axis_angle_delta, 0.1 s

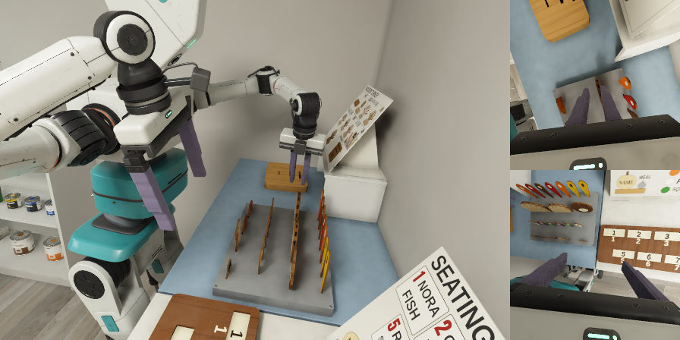R 314 -294 280, 17 25 -95, 3 -97 -25, 128. L 481 174 137, 0 24 -97, 100 -9 -2, 26. Base. Camera 529 -724 531, -19 90 -39, 97 24 7

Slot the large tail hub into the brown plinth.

right position: 0.0 0.0 0.0; rotation: 0.79 0.57 0.20 0.1
left position: 0.7 0.2 -3.0; rotation: 0.16 -0.15 0.97 6.9
base: 0.0 0.0 0.0
